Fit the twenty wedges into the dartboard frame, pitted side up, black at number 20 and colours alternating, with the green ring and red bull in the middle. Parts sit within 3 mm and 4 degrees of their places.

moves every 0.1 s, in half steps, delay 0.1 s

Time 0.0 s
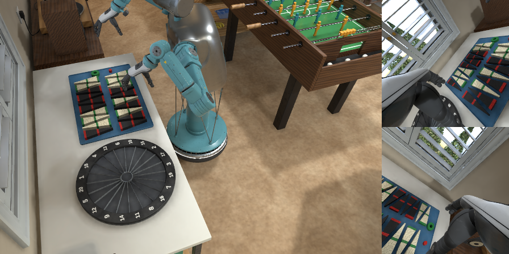C548 R404707598500600500401500487096t515488623i521606624m504606625e425674674 L452717508500600500599500513096t515512623i521394624m504394625e523717481

hold
R500502500
L500502500
Re502494501 Le510492503
Re503488502 Le516486505
R500500500e503486502 L500500500e519482504
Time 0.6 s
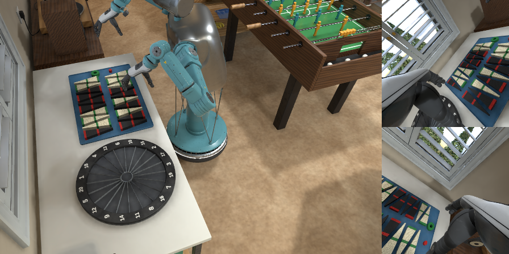C548 R404708598500600500401500487096t515488623i521606624m504606625e425673674 L452718508500600500599500513096t515512623i521394624m504394625e523716481

Re502486504 Le521482505
Re505484504 Le524480508
R500502500e505480504 Le525476506
Re505480504 Le527472507
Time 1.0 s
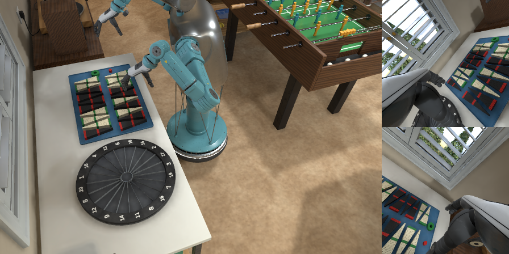C548 R404708598500600500401500487096t515488623i521606624m504606625e426670675 L452717508500600500599500513096t515512623i521394624m504394625e528712482

Re506476505 Le530468507
Re506478505 Le530466507
Re506480502 Le522472507
Re506480502 Le521472505
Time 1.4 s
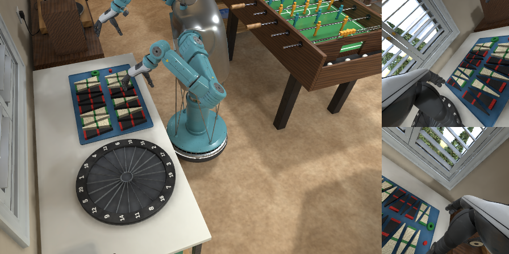C548 R404708598500600500401500487096t515488623i521606624m504606625e427665675 L452718508500600500599500513096t515512623i521394624m504394625e533705484

Re506480502 Le521472505
Re504480501 Le521470505
Re506478502 Le521464505
Re506478502 Le521462505
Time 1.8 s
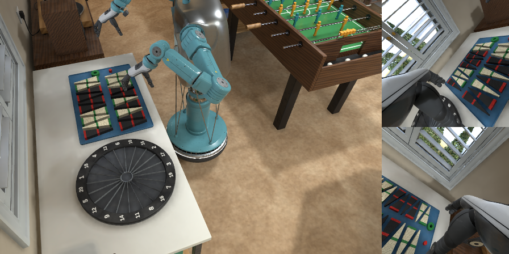C548 R404708598500600500401500487096t515488623i521606624m504606625e428661675 L452718508500600500599500513096t515512623i521394624m504394625e537699485

R502500501e507476500 Le519460504
Re506478499 Le516464505
Re506482499 Le515466503
L500498500e510472503
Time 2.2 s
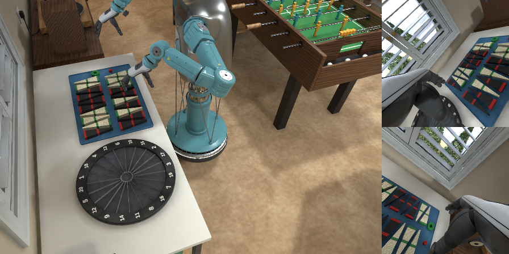C548 R404708598500600500401500487096t515488623i521606624m504606625e429656675 L452718508500600500599500513096t515512623i521394624m504394625e541691486

R500500500 L503498500e509480502
Le506490502
hold
hold
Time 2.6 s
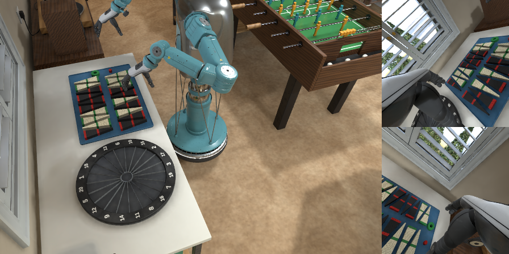C548 R404708598500600500401500487096t515488623i521606624m504606625e430654675 L452718508500600500599500513096t515512623i521394624m504394625e543686486

hold
hold
hold
B501501503
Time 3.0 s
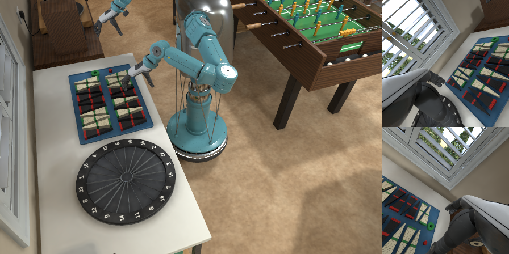C548 R404708598500600500401500487096t515488623i521606624m504606625e430653675 L452717508500600500599500513096t515512623i521394624m504394625e543686486

B502504511
L498500499 B504508520
B505512528
B507516537
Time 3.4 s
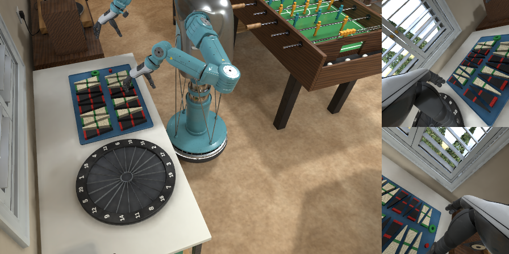C548 R404708593500600499401500484096t515488623i521606624m504606625e428653671 L455717504500600500599500516096t515512623i521394624m504394625e546686485

B508519545
B510522552
B511524558
B512527564
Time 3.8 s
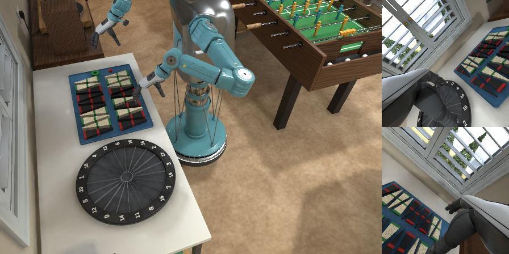C548 R406708568500600500404500471096t515488623i521606624m504606625e419653648 L469717487500600500596500529096t515512623i521394624m504394625e562686480

B512529570
B512531574
B513533577
B514534579
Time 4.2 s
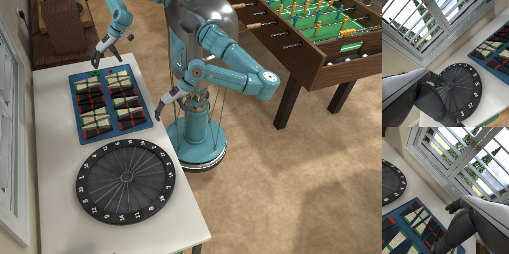C548 R416708531500600500412500452096t515488623i521606624m504606625e412653612 L494717464500600500588500548096t515512623i521394624m504394625e587686477

B514534581
B514534581
B514534580
B513533579
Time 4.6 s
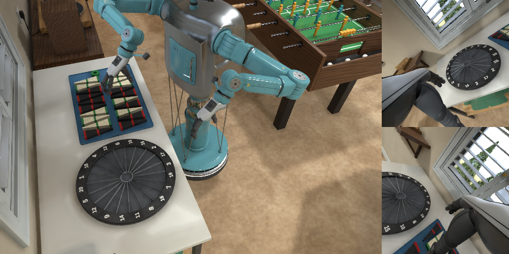C548 R438708491500600500427500432096t515488623i521606624m504606625e414653568 L529717445500600500573500568096t515512623i521394624m504394625e616686480

B513532576
B513530572
B512528568
B511526563
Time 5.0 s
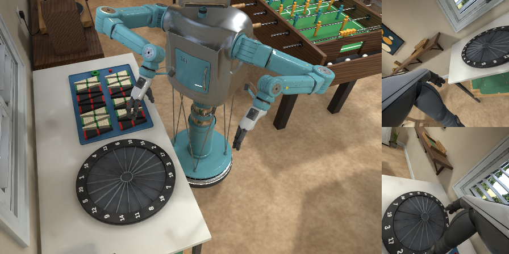C548 R467708459500600500445500417096t515488623i521606624m504606625e426653529 L566717436500600500555500583096t515512623i521394624m504394625e642686490

B510524557
B509521550
B508517542
B506514534
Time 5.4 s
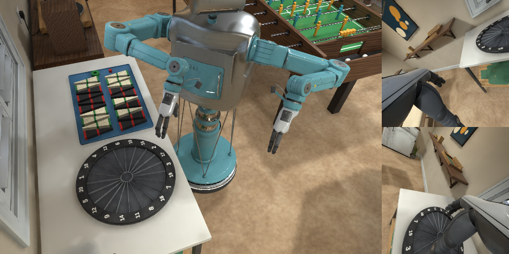C548 R493708439500600500460500408096t515488623i521606624m504606625e440653501 L595717434500600500540500592096t515512623i521394624m504394625e661686501

B505511525
B503507517
B502503508
hold
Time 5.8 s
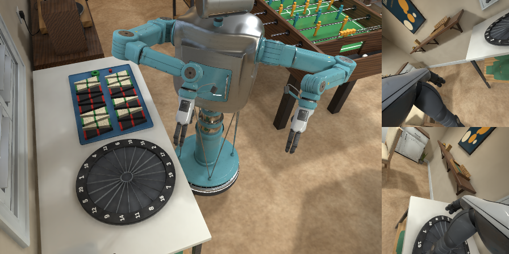C548 R507708432500600500468500405096t515488623i521606624m504606625e449653489 L609717435500600500532500595096t515512623i521394624m504394625e668686507

hold
hold
hold
hold
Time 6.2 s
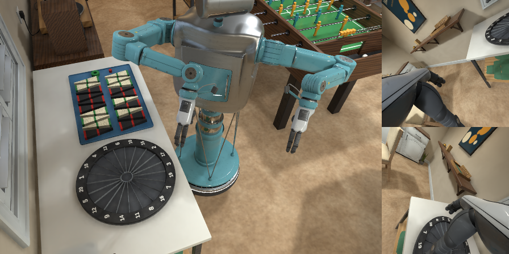C548 R507708432500600500468500405096t515488623i521606624m504606625e449653489 L609717436500600500532500595096t515512623i521394624m504394625e669686507

Ri499500500m500490500
Ri497500500m500466493
Ri495500500m501446471
Ri495500500m502452457
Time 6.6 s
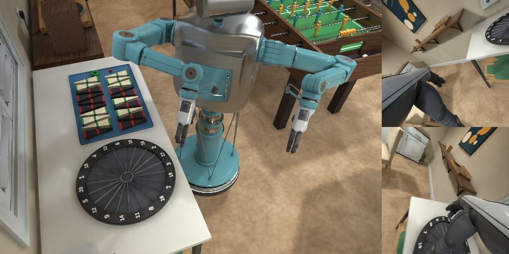C548 R507708432500600500468500405090t515488623i519606624m504581621e449653489 L609717436500600500532500595096t515512623i521394624m504394625e669686507

Rm502475463
hold
Rm500498493
Rm500500495
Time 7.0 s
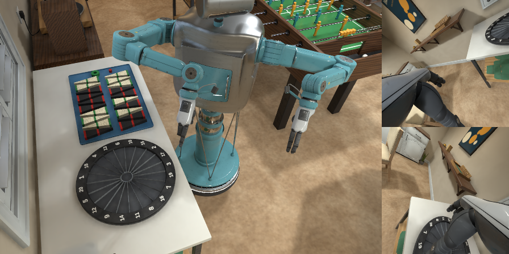C548 R507708432500600500468500405072t515488623i515605624m506544579e449653489 L609717436500600500532500595096t515512623i521394624m504394625e669686507

Rm500500496
hold
hold
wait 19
R477506511500502500500t500502501i500492502
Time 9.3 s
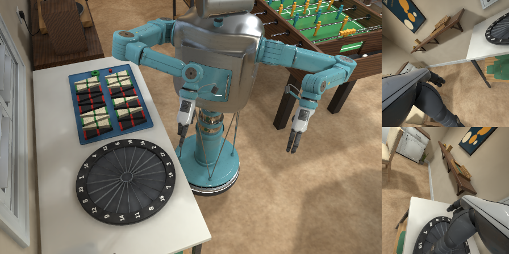C548 R507708432500600500468500405072t515488623i515605624m506544575e449653489 L609717436500600500532500595096t515512623i521394624m504394625e669686507

R453512523t500507502i500487502
R437516531500502500500t500512501i500484501
R429518535t500512501i500488500
R412524545t500509500i500490500
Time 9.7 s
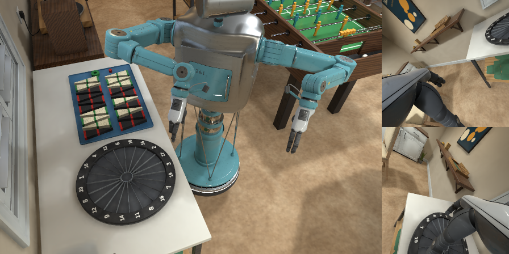C548 R497710437500600499467499406056t515496625i515590626m506544575e441654493 L609717436500600500532500595096t515512623i521394624m504394625e669686507

R394530556i500496500
R384532566t500504499i500496500
R385532569502502501500t500508499
R388534571t500501500i500496500
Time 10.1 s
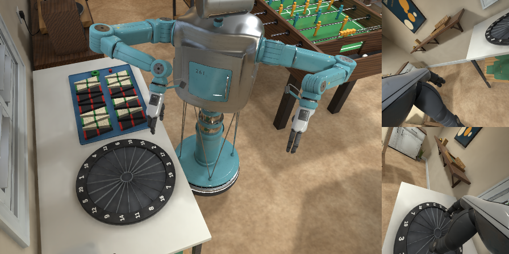C548 R475716449500600499467499406043t515505625i515583626m506544575e423658508 L609717436500600500532500595096t515512623i521394624m504394625e669686507

R389534573503502500500t501511500i501486499m500500497
R390534578501504498500t500502500i500500499m500500499e441534641
R393534581500504500500t500502500i500504500m500500501e458534648
R397532583502504501500t499500499
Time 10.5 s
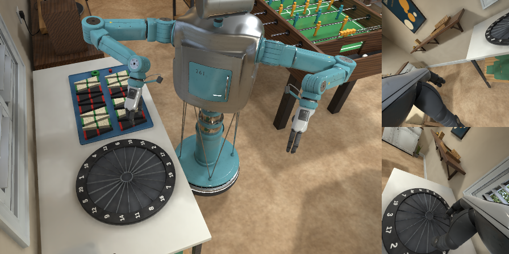C548 R452723465501600499465500406033t515512625i516577625m506544573e408666535 L609717436500600500532500595096t515512623i521394624m504394625e669687507

R397532586502506501500t500501500m500500501
R399536590500506500500
R402536592500506500500
R407536596502508501500e546540646
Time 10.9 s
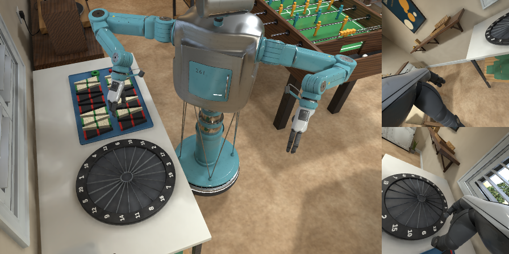C548 R430730484500600499462500408035t515512625i515581625m506544575e406674568 L609717436500600500532500595096t515512623i521394624m504394625e669686508

R410534598502510501500e558536630
R414534600500510500500e570530621
R416534604500510500500e573516606
R419536607500510500500e575504590
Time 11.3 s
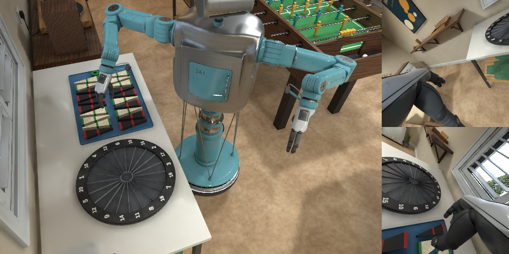C548 R412738505500600499456500410035t515513625i515581625m506544575e418682597 L609717435500600500532500595096t515512623i521394624m504394625e669686507

R422536609502510501500e570496574
R427534613502512501500e560472557
R434532610500512500500e542434538
R449526589500510500500e523428519
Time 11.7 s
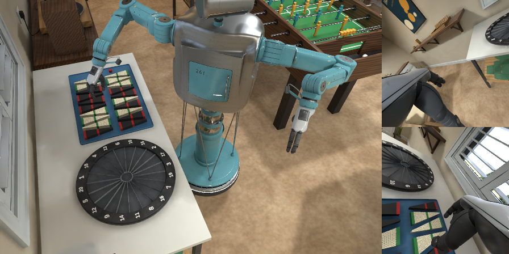C548 R396745528500600500449500414035t515513625i515581625m506544575e433680613 L609717436500600500532500595096t515512623i521394624m504394625e669686507

R464518563502508501500e509444504
R473514550502508501500e502456497
R476514547500506500500e496448489
R476512547500506500500e481422469
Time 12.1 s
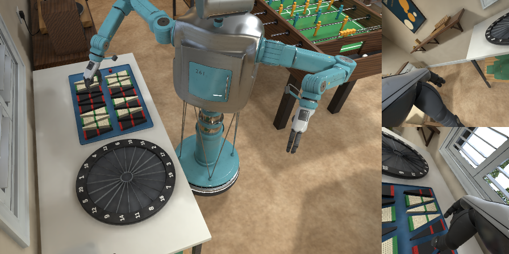C548 R389749542500600500444500417035t515513625i515581625m506544575e436667615 L609717435500600500532500595096t515512623i521394624m504394625e669686507

R479508539502506501500e464402441
R485506527e458402419
R493508520500502500500e459428420
R492508521500502500500e471456439
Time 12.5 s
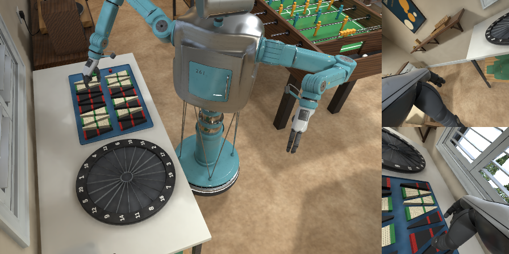C548 R385751549500600500441500419035t515513625i515581625m506544575e430649605 L609717436500600500532500595096t515512623i521394624m504394625e669686507

R493506522e482476460
R492506521500502500500e489490477
R492506521500504500500e494496488
R491506523e496498492
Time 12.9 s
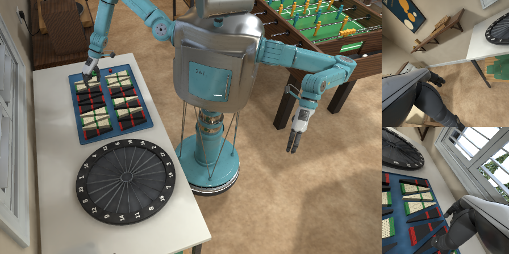C548 R383752553500600500440500420035t515513625i515581625m506544575e425642595 L609717436500600500532500595096t515512623i521394624m504394625e669686507

R491506523500502500500
R492506521500502500500
R491506523
R480512550500506500500
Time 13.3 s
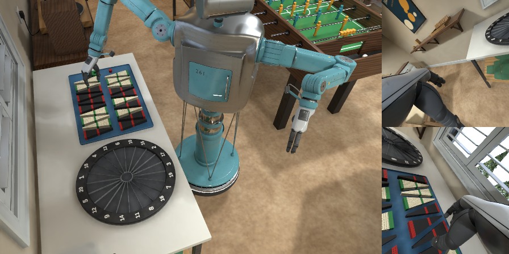C548 R382753558500600500439500421035t515513625i515581625m506544575e424642593 L609717436500600500532500595096t515512623i521394624m504394625e669686507

R466524589500512500500
R459532619500516500500
R461532628500516500500
R466532627502516501500
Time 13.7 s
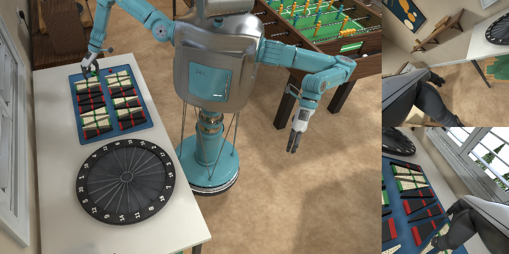C548 R375759578500600499432500427035t515513625i515581625m506544575e421646591 L609717436500600500532500595096t515512623i521394624m504394625e669686507

R469534623502516501500
R475540605502512501500
R480546577502508501500e469586472
R488546543e470582463
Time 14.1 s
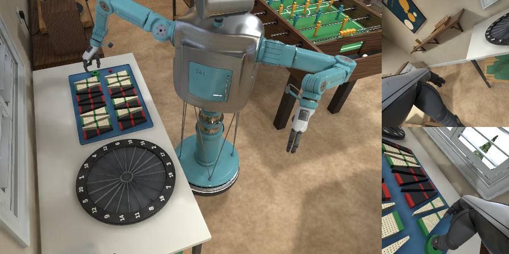C548 R369766602500600499426500433035t515513625i515581625m506544575e415660590 L609717436500600500532500595096t515512623i521394624m504394625e669686507

R494542518e483562473
R499528504e492536484
R500512500
hold
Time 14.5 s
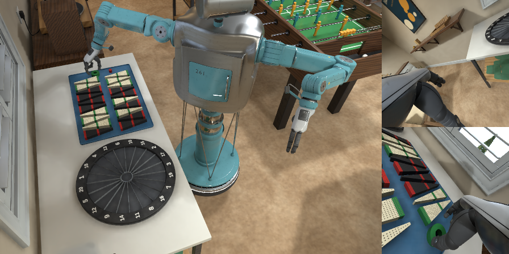C548 R368773605500600500425500434035t515513625i515581625m506544575e411674584 L609717436500600500532500595096t515512623i521394624m504394625e669686507

hold
hold
R499502502
R501506513
R502510521
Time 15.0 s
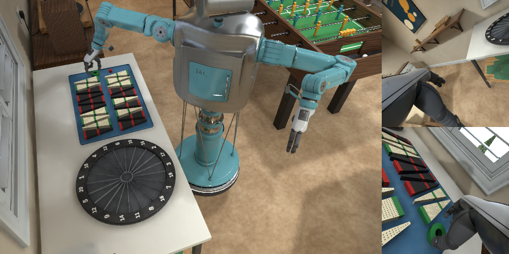C548 R368773605500600500425500434035t515513625i515581625m506544575e411674584 L609717436500600500532500595096t515512623i521394624m504394625e669686507

R502520514
R501528506
R500520500
hold
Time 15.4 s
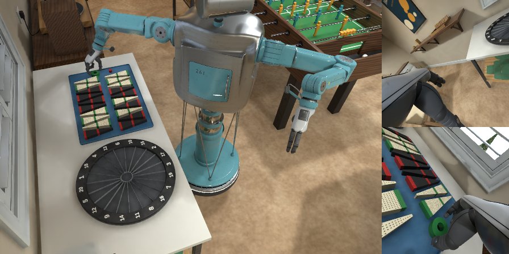C548 R369777608500600500425500434035t515513625i515581625m506544575e410682582 L609717436500600500532500595096t515512623i521394624m504394625e669686507

R500500500
hold
Rt500503500i500497500
Rt500505500i500495500
R500502500
Rt500504500i500495500
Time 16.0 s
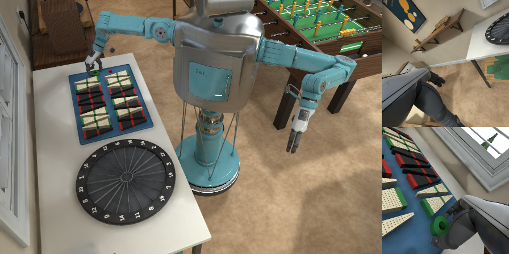C548 R369778608500600500425500434031t515515625i515578625m506544575e410683582 L609717436500600500532500595096t515512623i521394624m504394625e669686507

Rt500504500i500495500
Rt500502500i500498500
Rt500506499i500494499m500500498
Rt500509498i500491498m500500497
Rm500500497
Rt500511498i501490498m500500497
Rm500500497
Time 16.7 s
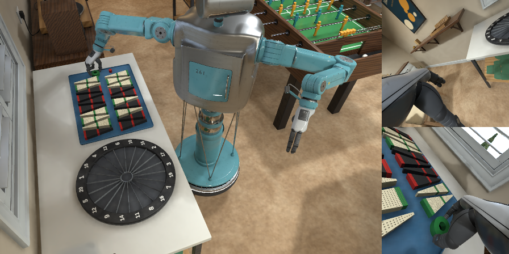C548 R369779608500600500425500434026t515518624i515574625m506544571e410684582 L609717436500600500532500595096t515512623i521394624m504394625e669686507

Rm500500497
Rt501510499i501491499m500500497
R500498500
R500486500m500500497
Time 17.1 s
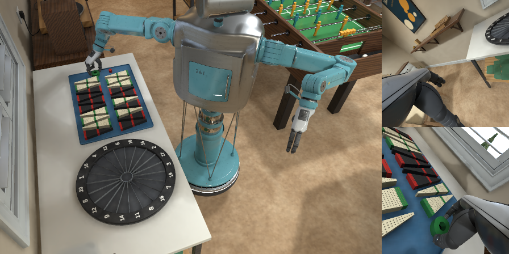C548 R369779608500600500425500434026t515518624i515575625m506544568e410684582 L609717436500600500532500595096t515512623i521394624m504394625e669686507

R500472500
R502462501m500500497
R503458502498504499500e500454503
R506450499497514498500e500444497
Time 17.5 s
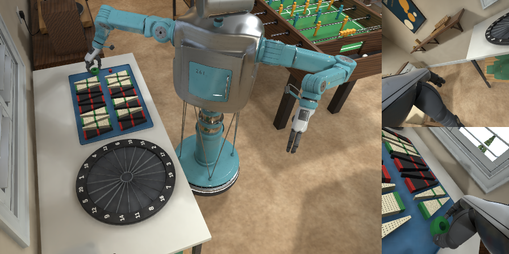C548 R369772608500600500424500434026t515518624i515575625m506544564e410677583 L609717436500600500532500595096t515512623i521394624m504394625e669686507

R508444499497526498500i501490499m500501499
R514442495496538499500
R518448496494550498500
R522462494492562497500
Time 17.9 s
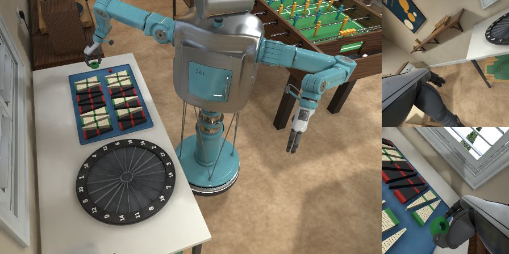C548 R371761608500600497412499453026t515518624i515575626m506545563e411663583 L609717436500600500532500595096t515512623i521394624m504394625e669686507

R526476492490572497500
R529486487488576499500
R532492484487576498500
R535496479484574498500
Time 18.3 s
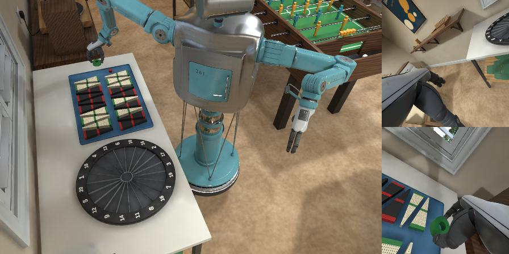C548 R376756605498599490400498504027t515518624i515575626m506545563e415648582 L609717436500600500532500595096t515512623i521394624m504394625e669686507

R535498473483572500500
R534500463483570500500
R532502454480570500500
R532504444478568499500
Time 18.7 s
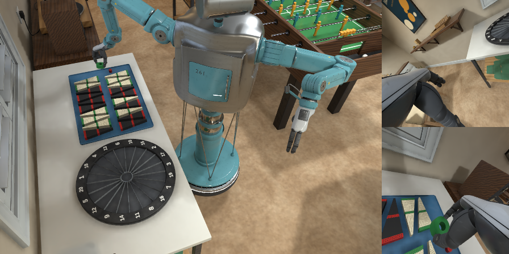C548 R384756598490598480415503553027t515518624i515575626m506545563e417642579 L609717436500600500532500595096t515512623i521394624m504394625e669686507

R529506434477566501500e498488476
R529508424476566502500
R530508415476566502500
R533506408476566499500
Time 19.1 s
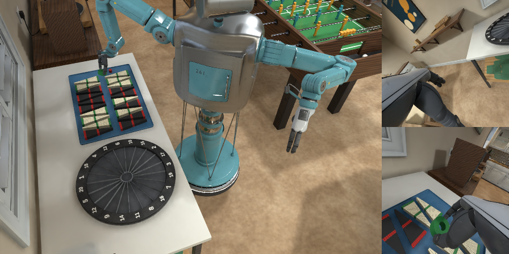C548 R389757583477593471450514585027t515518624i515575626m506545563e416639573 L609717436500600500532500595096t515512623i521394624m504394625e669686507

R536506397476568499500e493506480
R541506391478568499500e488518489
R545506384480570497500
R550504378481572496500e478554509
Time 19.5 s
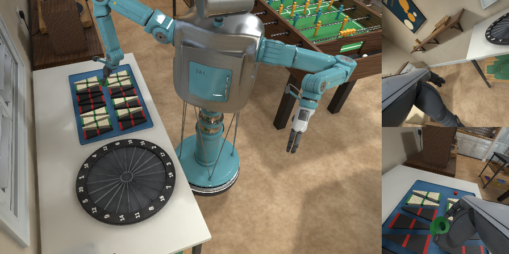C548 R396758561462588471496529595027t515518624i515575626m506545563e414641568 L609717436500600500532500595096t515512623i521394624m504394625e669686507

R555502372482574494500e472586521
R561500366482578491500
R562498365482578491500
R559498372483576490500
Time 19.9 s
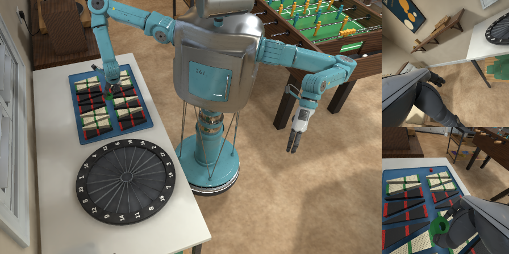C548 R408758534453587484547540579027t515518624i515575626m506545563e408658571 L609717436500600500532500595096t515512623i521394624m504394625e669686507

R555496379484574491500e508700479
R554496376486576489500e521672441
R559496362484582488500e528634411
R561498356482588487500
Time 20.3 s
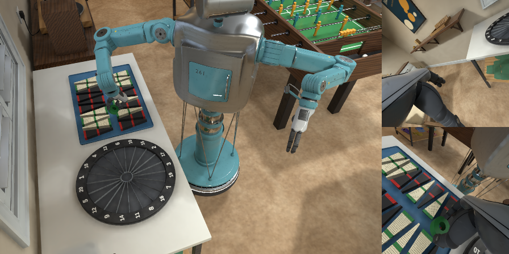C548 R420757508456590500584541537027t515518624i515575626m506545563e409697567 L609717436500600500532500595096t515512623i521394624m504394625e669686507

R558496354482590487500
R552498355482590487500
R546500353481592486500
R537502358481592486500
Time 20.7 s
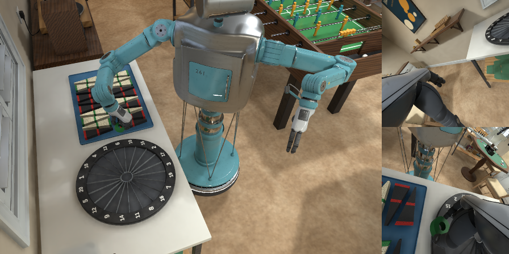C548 R432756478471595514591532473027t515518624i515575626m506545563e416715546 L609717436500600500532500595096t515512623i521394624m504394625e669686507

R530504365479592485500
R524508376479592487500
R519512390480592490500
R514520403479588495500
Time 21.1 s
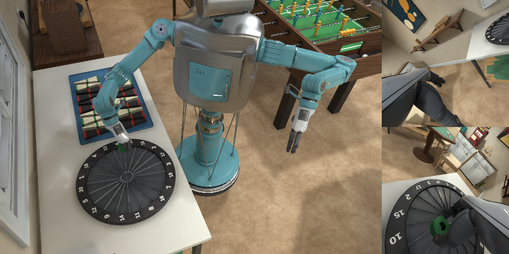C548 R439757451491599515556517419027t515518624i515575626m506545563e425722532 L609717436500600500532500595096t515512623i521394624m504394625e669686507

R510532418480582497500
R509542430483570500500
R509552437486558499500
R506554452489542502500
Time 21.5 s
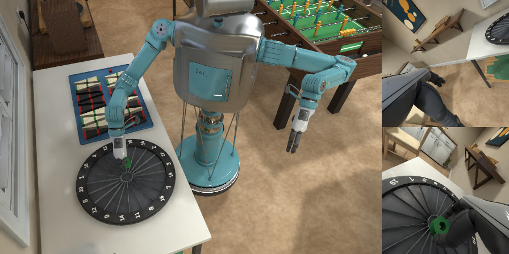C548 R442763434501600505504505400027t515518624i515575626m506545563e435729526 L609717436500600500532500595096t515512623i521394624m504394625e669686507

R502550474492528504500
R500534490494514505500
R498518499
hold
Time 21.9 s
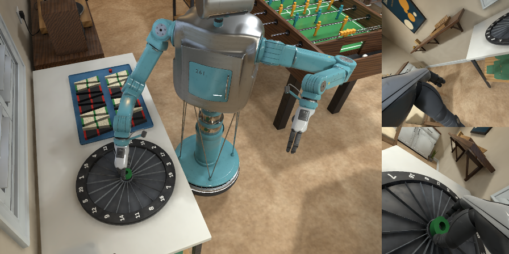C548 R443772428501600500486501401027t515518624i515575626m506545563e442733524 L609717436500600500532500595096t515512623i521394624m504394625e669686507

R497502500499500502500
R500500500
hold
hold
R501502498501500508500
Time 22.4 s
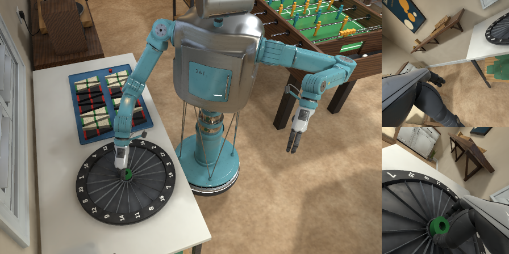C548 R442772428500600500486500401027t515518624i515575626m506545563e442733524 L609717436500600500532500595096t515512623i521394624m504394625e669686507

R504506495502500524500
R504508495504500525500
R502508497502500514500
R503506500t500510499
